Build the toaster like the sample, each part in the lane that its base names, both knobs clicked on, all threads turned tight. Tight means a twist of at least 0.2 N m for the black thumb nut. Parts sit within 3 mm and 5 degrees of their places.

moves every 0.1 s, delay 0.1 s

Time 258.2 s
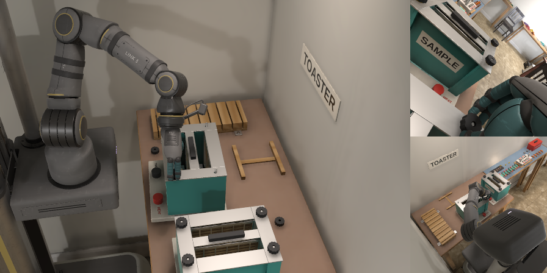C541 R487712461500600500478500403018t513524604i518555606m503554605e428653529

R500500500500574500500t502513496i499488496
R500500500500559500500
R500500500501536501500
hold
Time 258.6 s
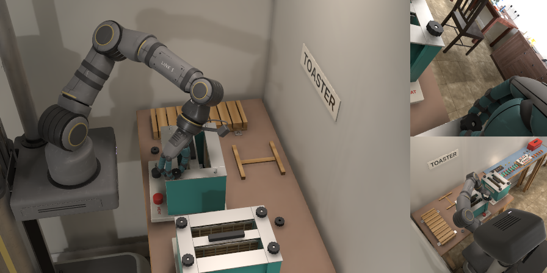C541 R487712461500600499415500447018t513524604i518555606m503554605e447661525

hold
hold
hold
R500499500500498500500t501506499i500494499m500498500
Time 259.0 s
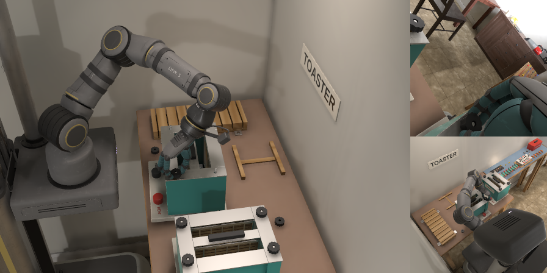C541 R487712461499600500411499454018t513524604i518555606m503554604e448662525

R500499500500496500500t500499500i500501500m500501500
R500499500500493500500
R500499500500486500500t500498500i500502500m500502500
R500498500500467499500t500498500i500502500m500502500
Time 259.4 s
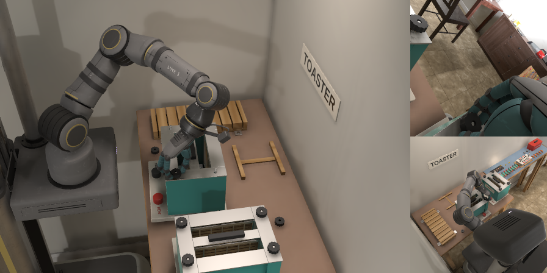C541 R487712461499600500415500447022t514522604i518557606m503555605e447661525

R500498500500447499500t500497500i500503500m500504500
R500498500500432500500t499495500i500506499m500506500
R500499499500426500500t499496500i499504499
R500500499500424501500
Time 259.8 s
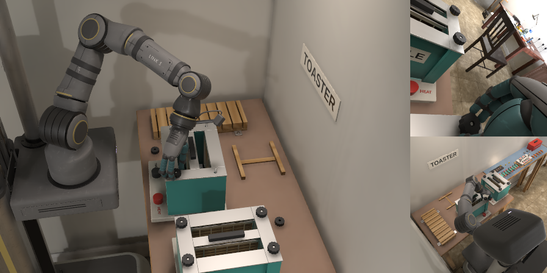C541 R487711461500600500468500405031t513518604i518562605m503561605e427652528

R501501499500424500500e429477481
R501501500500424500500
R501500501499425500500
R501500500499428500500
